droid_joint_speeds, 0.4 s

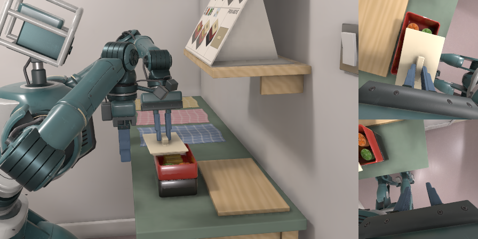R joints 168 81 -123 131 -50 115 56, 235 -322 965, 0 0 -100, 0 -100 0, 40. L joints 124 13 -99 102 -56 69 -5, 354 -70 922, 0 -26 -96, -100 -2 0, 15. Torso joints 198. Base. Camera 193 -1305 1281, 16 96 -24, 99 -17 -2

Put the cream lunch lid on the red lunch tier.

[0.00, 0.00, 0.00, 0.00, 0.00, 0.00, 0.00, 0.64, -0.08, -0.31, 0.05, -0.30, 0.00, 0.05, -0.11, 0.92, 0.000, 0.000, 0.000, 0.000]
